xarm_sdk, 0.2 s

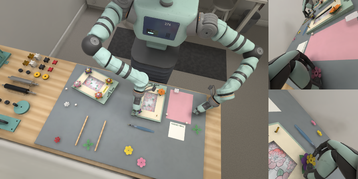R 486 -18 46, 0 0 -100, 100 -1 0, 13, tips 14 20 91, 15 55 92, 5 37 57. L 388 336 11, 0 0 -100, -71 71 0, 17, tips 13 -13 91, 15 -48 92, 5 -37 57. Base. Camera 812 14 911, -46 -8 -88, -24 97 4
right.set_servo_cartesian([485.9, -17.9, 45.7, 179.9, 0.1, 89.4])
right.set_gripper_position(138)
right.move_thumb(14.3, 20.3, 91.3)
right.move_index(15.0, 54.8, 91.8)
right.move_middle(5.5, 37.1, 57.2)
left.set_servo_cartesian([388.1, 336.0, 11.4, 180.0, 0.0, -135.0])
left.set_gripper_position(177)
left.move_thumb(12.9, -13.2, 90.9)
left.move_index(15.3, -48.2, 91.5)
left.move_middle(5.5, -37.1, 57.1)
base.move(0.0, 0.0, 0.0)

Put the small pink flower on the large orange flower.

right.set_servo_cartesian([485.9, -18.0, 45.7, 179.8, 0.0, 89.3])
right.set_gripper_position(103)
right.move_thumb(14.2, 22.3, 90.0)
right.move_index(15.5, 51.1, 90.2)
right.move_middle(5.5, 37.1, 57.3)
left.set_servo_cartesian([388.3, 336.4, 12.7, 180.0, 0.0, -135.0])
left.set_gripper_position(154)
left.move_thumb(12.7, -13.9, 90.2)
left.move_index(15.5, -46.3, 91.0)
left.move_middle(5.4, -37.1, 57.1)
base.move(0.0, 0.1, 0.0)
